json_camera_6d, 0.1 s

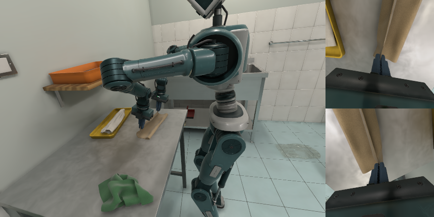R -31 4 1066, -12 86 50, -91 -30 29, 3. L -121 101 861, -13 85 51, 91 30 -28, 2. Base. Camera 1330, -10 -90 -42
{"right": {"position": [-0.031, 0.004, 1.066], "rotation": [-0.394, 0.421, -0.817, -0.910, -0.299, 0.285], "gripper": 0.003}, "left": {"position": [-0.121, 0.101, 0.861], "rotation": [0.392, -0.425, 0.816, 0.911, 0.302, -0.281], "gripper": 0.002}, "base": [0.000, 0.000, 0.000]}

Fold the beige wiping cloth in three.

{"right": {"position": [-0.023, 0.009, 1.065], "rotation": [-0.402, 0.422, -0.813, -0.895, -0.369, 0.251], "gripper": 0.000}, "left": {"position": [-0.112, 0.108, 0.860], "rotation": [0.392, -0.428, 0.814, 0.900, 0.361, -0.243], "gripper": 0.000}, "base": [0.000, 0.000, 0.000]}
